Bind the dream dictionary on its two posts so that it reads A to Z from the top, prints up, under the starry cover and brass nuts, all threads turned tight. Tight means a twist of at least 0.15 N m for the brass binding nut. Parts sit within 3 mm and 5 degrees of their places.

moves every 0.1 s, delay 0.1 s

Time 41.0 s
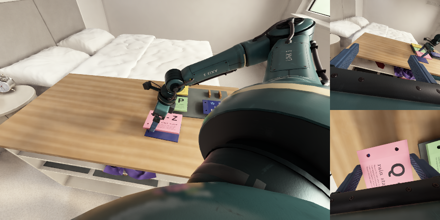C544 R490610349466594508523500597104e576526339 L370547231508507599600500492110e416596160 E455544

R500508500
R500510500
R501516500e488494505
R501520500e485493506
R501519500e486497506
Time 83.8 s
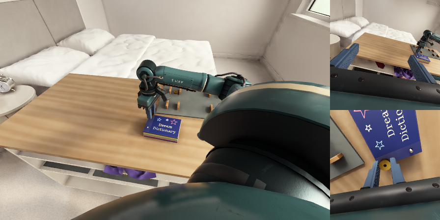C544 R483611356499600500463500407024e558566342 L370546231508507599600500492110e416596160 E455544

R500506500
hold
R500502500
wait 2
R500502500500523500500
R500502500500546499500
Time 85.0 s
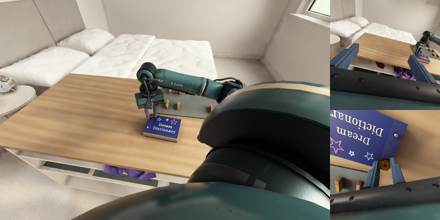C544 R483613356500600500403500477024e557570341 L370546231508507599600500492110e416596160 E455544

R499502499500556499500
R499502500500556499500e499503499
R499502500500556499500
R499501500500557499500e500501500
R499501500500557499500
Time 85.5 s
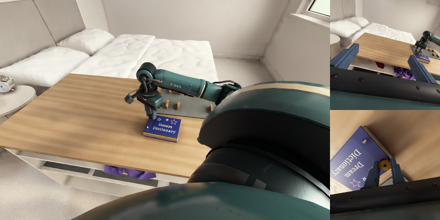C544 R483613356500600500431500572024e556572340 L370547231508507599600500492110e416596160 E455544

R499501500500556500500
R499501500500556500500e501497501
R499501500500556499500
R499501500500556499500
R499501500501556499500e500499500
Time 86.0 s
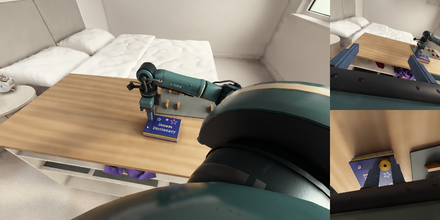C544 R483613357500600500528500596024e556572340 L370546231508507599600500492110e416596160 E455544

R500501500501556500500
R500501500500556500500e501499500
R500500500500556499500e500499501
R500500500500555499500
R500500500500555499500e499499501
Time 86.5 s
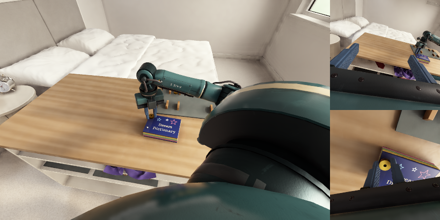C544 R483613357499600500597500523024e556572340 L370547231508507599600500492110e416596160 E455544

R500500500500556499500
R500500500500556499500
R501500500500555499500e500499500
R501500500500556499500
R501500500500556499500
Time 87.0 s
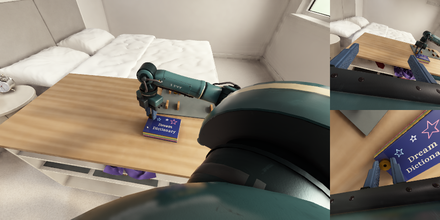C544 R483613357499600500570501428024e556572340 L370546231508507599600500492110e416596160 E455544

R500500500500552498500
R500500500500532499500
hold
R500500500500502500500
hold
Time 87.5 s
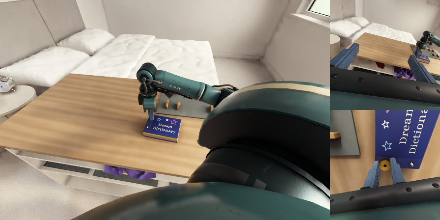C544 R483613357500600500507500400024e555575339 L370547231508507599600500492110e416596160 E455544

hold
R500500500500494500511
R500500500500485500500
R500500500500469501500
R500500500499454501500
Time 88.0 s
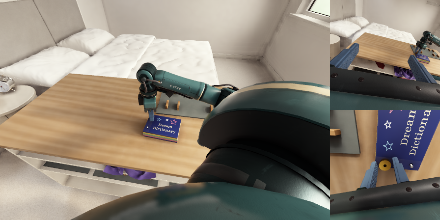C544 R483613357500600501516501401035e555574339 L370547231508507599600500492110e416596160 E455544

R501500500499447500500
R500500500500446500500
R500500500500446501500
R500499500500446501500
R500500500500445501500
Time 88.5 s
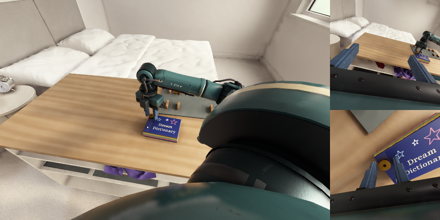C544 R483613357500600500589500455035e557570341 L370547231508507599600500492110e416596160 E455544

R500500500500445501500
R500500500500446501500
R500500500500446500500
R500500500500445500500
R500500500499445501500
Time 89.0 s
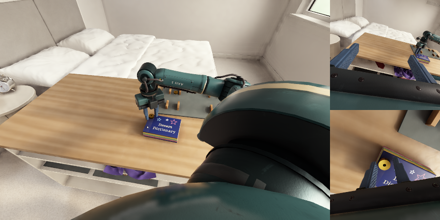C544 R483613356500600501585500553035e558566342 L370547231508507599600500492110e416596160 E455544

R500499500499446501500
R500500500500446501500
R500500500500445501500
R500500500500445501500
R500500500500446500500
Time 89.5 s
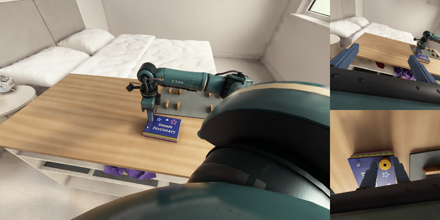C544 R483613356499600500498500600035e558563343 L370547231508507599600500492110e416596160 E455544

R500500500500446500500
R500500500500445501500
R500500500500445501500
R500500500500446501500
R500500500500446500500
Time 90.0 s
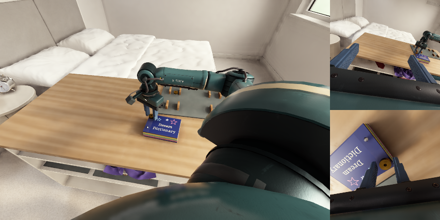C544 R483613356499600501414499550035e559561344 L370547231508507599600500492110e416596160 E455544

R500500500500445500500
R499500500499445501500
R500500500499446501500
R500500500500446500500
R500499500501445500500
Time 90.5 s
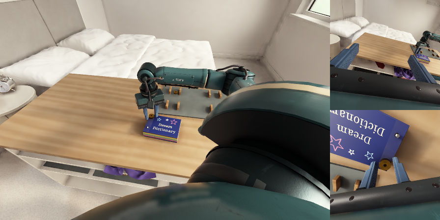C544 R483613356499600500412499453035e559559344 L370547231508507599600500492110e416596160 E455544

R500500500500449501500
R500500500500468501500
R500500501500489500500
hold
R500500500
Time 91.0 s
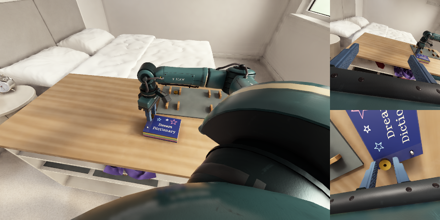C544 R483613357499600500463500407035e559558345 L370547231508507599600500492110e416596160 E455544

R500500500500500500500
hold
R499500500
R499500500500500500465
hold
hold
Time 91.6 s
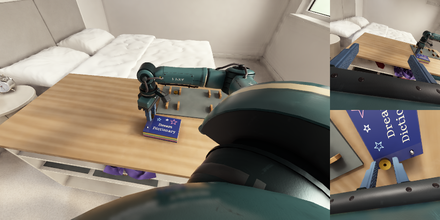C544 R483613357500600500463500407029e559558345 L370547231508507599600500492110e416596160 E455544

hold
hold
hold
R500500500500504500500
R500500500500523500500
R500500500500544499500
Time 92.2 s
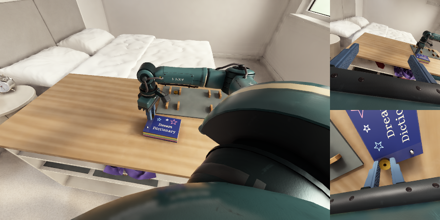C544 R483613357500600500461500408023e559558345 L370547231508507599600500492110e416596160 E455544

R500500500500554499500
R500500499500555499500
R500500499500555499500
R500500500500555499500
R500500500500556499500
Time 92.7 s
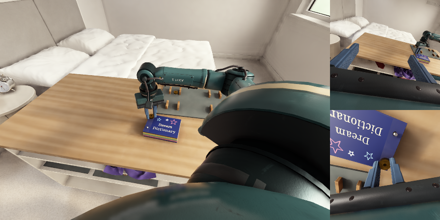C544 R483613357499600500403500477022e558560344 L370547231508507599600500492110e416596160 E455544

R500500500500556499500
R500500500500556499500
R500500500500555499500
R500500500500555499500
R500500500500556499500
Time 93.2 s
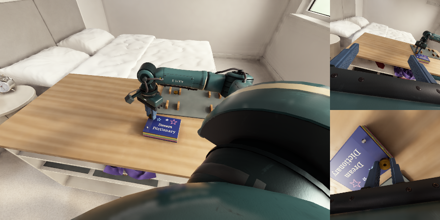C544 R483613357499600500431499573022e558562343 L370547231508507599600500492110e416596160 E455544

R500500500500556499500
R500500500500555499500
R500500500500555499500
R500500500500556499500
R500500500500556499500
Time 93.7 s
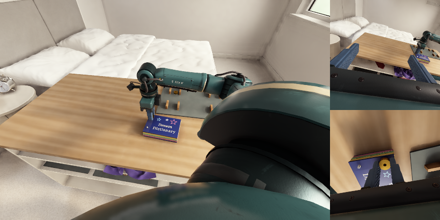C544 R483613356499600500528500596022e558565343 L370547231508507599600500492110e416596160 E455544

R500500500500556499500
R500500500500555499500
R500500501500555499500
R500500501500556499500
R500500500501556499500
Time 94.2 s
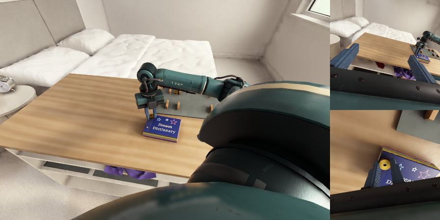C544 R483613356499600500597501524022e558568342 L370547231508507599600500492110e416596160 E455544

R501500500500555498500
R500500500500555498500
R500500500500556499500
R500500499500556499500
R500500499500555499500
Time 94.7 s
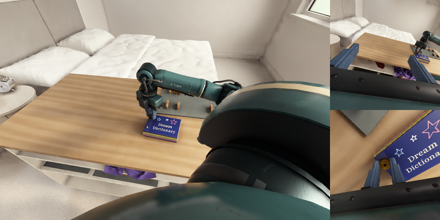C544 R483613357499600500570501428022e556572340 L370547231508507599600500492110e416596160 E455544

R500500499500551499500
R500500499500532499500
R501500500500512500500
hold
hold
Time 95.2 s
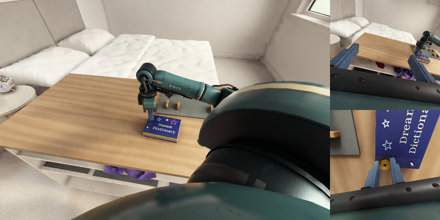C544 R483613357499600501507501400022e556575339 L370547231508507599600500492110e416596160 E455544

R500500500500494500513
R500500500500485500500
R500500500500469500500
R500500500499454500500
R500500500499447501500
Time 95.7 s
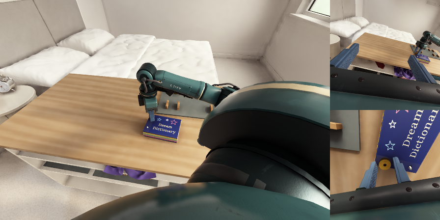C544 R483613357500600501531501405035e556573339 L370547231508507599600500492110e416596160 E455544

R500500500500446501500
R500500500500446501500
R500499500500446501500
R500500500500446500500
R499500500500445500500
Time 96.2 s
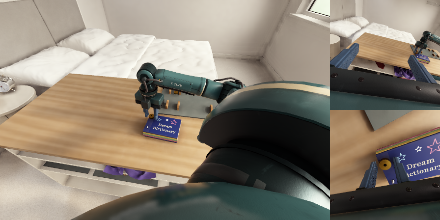C544 R483613357499600500597501475035e557569341 L370547231508507599600500492110e416596160 E455544

R500500500500445501500
R500500500500446501500
R500500500500446501500
R500500500499446501500
R500500500499445500500
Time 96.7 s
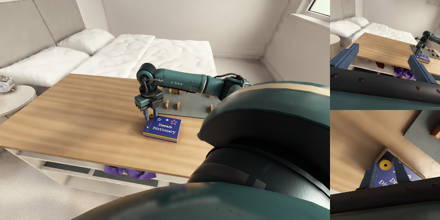C544 R483613356499600501572500570035e558566342 L370547231508507599600500492110e416596160 E455544

R500500501500445500500
R500499501500446501500
R500500500500446501500
R500500499500446501500
R500500499500445501500
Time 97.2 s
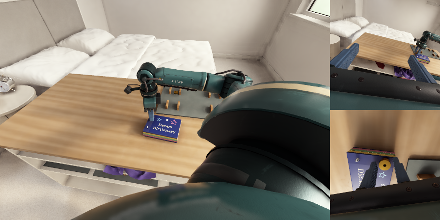C544 R483613357500600500478500598035e558563343 L370547231508507599600500492110e416596160 E455544

R500500500500445501500
R500500501500446500500
R500500500500446500500
R500500500500445500500
R500500500500445501500
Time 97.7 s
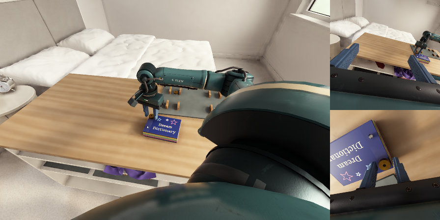C544 R483613356500600501405499532035e558561344 L370547231508507599600500492110e416596160 E455544

R500500500499446501500
R500500500499446500500
R500500500500445500500
R500500500500445501500
R500500500500450501500
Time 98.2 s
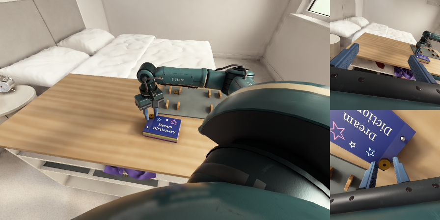C544 R483613357500600500424500436035e558559344 L370547231508507599600500492110e416596160 E455544

R500500500500469500500
R500500500500488500500
hold
hold
R500500500500501500465
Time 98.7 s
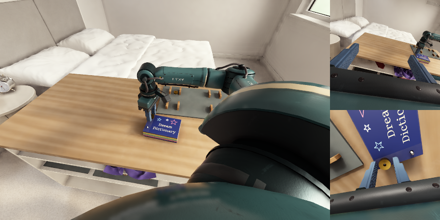C544 R483613357500600500463500407035e559558345 L370547231508507599600500492110e416596160 E455544

hold
hold
hold
hold
hold
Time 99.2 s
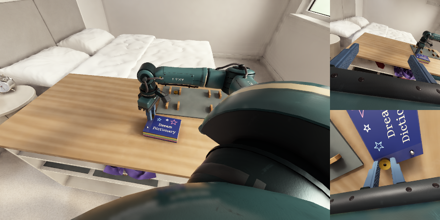C544 R483613357500600500462500407024e559558345 L370547231508507599600500492110e416596160 E455544

R500500500500504500500
R500500500500523500500
R500500500500544499500
R500500500500553499500
R500500500500555499500
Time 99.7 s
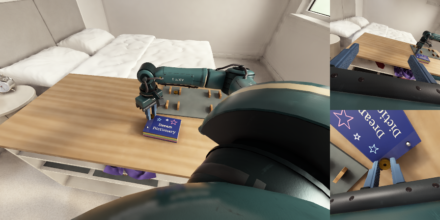C544 R483613357500600500427500432024e559559344 L370547231508507599600500492110e416596160 E455544

R500500499500556499500
R500500499500556499500
R500500500501555499500
R500500500500555499500
R499500500500556499500
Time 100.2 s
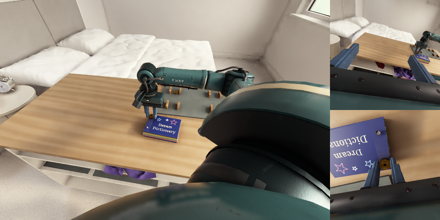C544 R483613357500600500404499529024e559561344 L370547231508507599600500492110e416596160 E455544

R499500500500556499500
R500500500500556499500
R500500500500556499500
R500500500500556499500
R500500500500555499500
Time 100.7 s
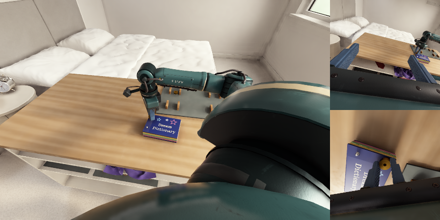C544 R483613356500600500477500597024e558563343 L370547231508507599600500492110e416596160 E455544

R500500500500555499500
R500500500500556499500
R500500501501556499500
R500500501501556499500
R500500500500555499500
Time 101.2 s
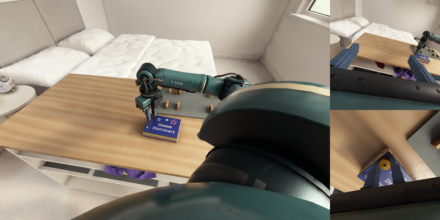C544 R483613357500600500572500569024e558566342 L370547231508507599600500492110e416596160 E455544

R500500500500555499500
R500500500501556499500
R500500500501556499500
R501500500500555499500
R501500500500555499500
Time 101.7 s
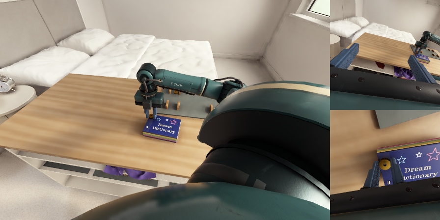C544 R483613357499600500596501472024e557569341 L370547231508507599600500492110e416596160 E455544

R500500500500556499500
R500500500500556499500
R500500499500555499500
R500500499500552499500
R500500499500533499500
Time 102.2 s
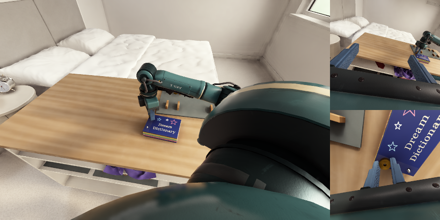C544 R483613357499600501525501403024e556573339 L370547231508507599600500492110e416596160 E455544

hold
hold
hold
R500500500499494500511
R500500500499486500500
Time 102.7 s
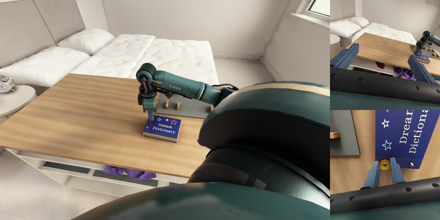C544 R483613357500600501507501400024e555574339 L370547231508507599600500492110e416596160 E455544

R500500500500470501500
R500500500500454501500
R500500500500447501500
R500500500500445500500
R500500500500445500500
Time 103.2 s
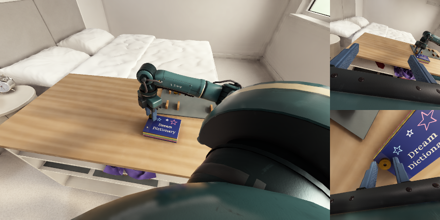C544 R483613356500600500572501430035e557571340 L370547231508507599600500492110e416596160 E455544

R500500501500446501500
R500500501499446501500
R500499500500445501500
R501500500500445501500
R500500500500446500500
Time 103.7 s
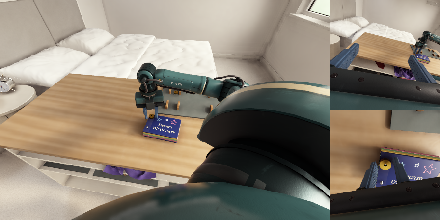C544 R483613357499600500597501526035e557567342 L370547231508507599600500492110e416596160 E455544

R500500500500446500500
R500500500500445501500
R500500500499446501500
R500500500500446501500
R500499500500445501500
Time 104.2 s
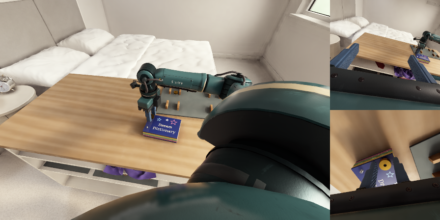C544 R483613357500600500529500596035e558564343 L370547231508507599600500492110e416596160 E455544

R500500499500445500500
R499500500500446500500
R500500500500446501500
R500500500499445501500
R500500500500445500500
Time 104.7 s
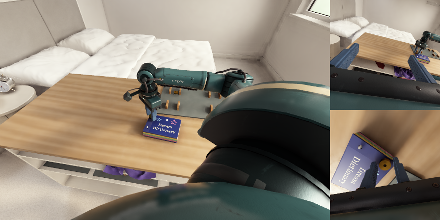C544 R483613356499600500433499574035e558562344 L370547231508507599600500492110e416596160 E455544

R500500501500446500500
R500500500500446501500
R500500500500445501500
R500500500500445501500
R500500500499446500500
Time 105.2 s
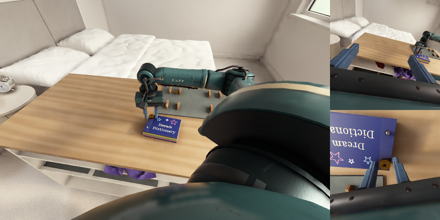C544 R483613357499600501402499481035e559560344 L370547231508507599600500492110e416596160 E455544

R500500500500446500500
R500500500500445501500
R500500500500449501500
R500500500500468500500
hold
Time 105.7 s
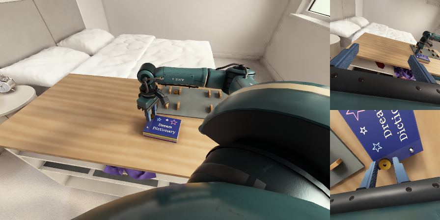C544 R483613357499600500459500409035e559558345 L370547231508507599600500492110e416596160 E455544

hold
hold
R500500500500500500465
hold
hold
hold
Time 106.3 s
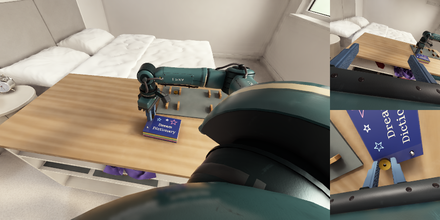C544 R483613357500600500463500407025e559558345 L370547231508507599600500492110e416596160 E455544

hold
hold
R500500500500513500500
R500500500500535500500
R500500500500550499500
R500500500500554499500
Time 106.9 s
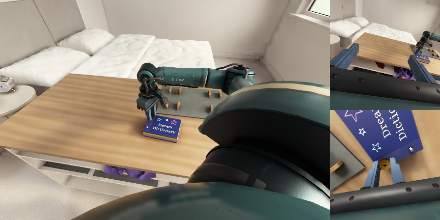C544 R483613357499600500442500419024e559558345 L370547231508507599600500492110e416596160 E455544

R500500500500555499500
R500500500500556499500
R500500500500556499500
R500500500500555499500
R500500500500555499500
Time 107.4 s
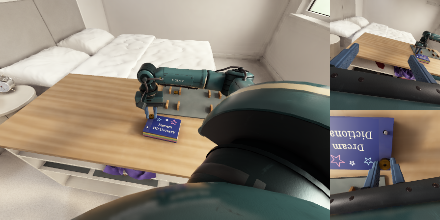C544 R483613357500600500400500509024e558560344 L370547231508507599600500492110e416596160 E455544

R499500500501556499500
R499500500500556499500
R500500500500556500500
R500500500500556500500
R500500500500555499500
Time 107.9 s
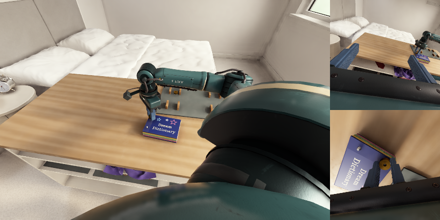C544 R483613357499600500457500590024e558563343 L370547231508507599600500492110e416596160 E455544

R500500500500555499500
R500500500500556499500
R500500500500556499500
R500500500501555499500
R500500500501555499500
